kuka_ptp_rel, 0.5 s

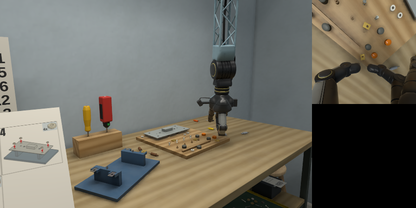R joints 44 69 -3 105 12 1 15, 465 -448 54, 3 -11 -99, 31 -94 11, 16, tips 0 -21 158, 30 125 157, 0 18 160, -30 125 157. Torso joints 800. Camera 297 537 349, 43 -89 -17, -90 -43 -2

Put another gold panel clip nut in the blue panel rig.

PTP_REL {A1 0.14, A2 1.67, A3 0.11, A4 -1.40, A5 0.17, A6 -0.09, A7 0.19}
GRIP(15.9)
